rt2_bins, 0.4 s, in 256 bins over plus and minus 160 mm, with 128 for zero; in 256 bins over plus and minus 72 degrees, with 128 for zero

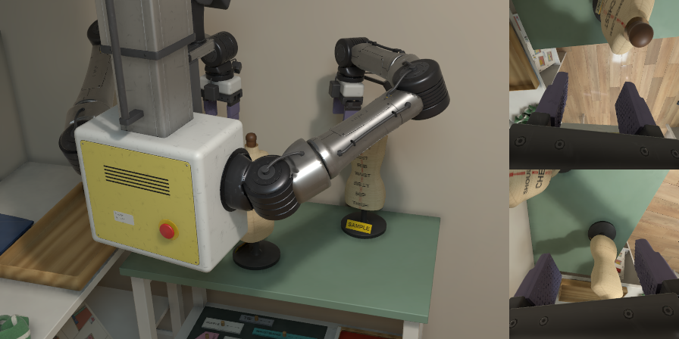R 539 -198 409, -6 9 -99, -81 -59 0, 86. L 349 59 446, 0 1 -100, -10 -99 -1, 56. Base. Camera -1025 -772 1126, 78 42 -46, 46 -89 -4

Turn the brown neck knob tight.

0 128 128 128 128 128 128 23 124 133 129 128 128 136 102 128 128 128
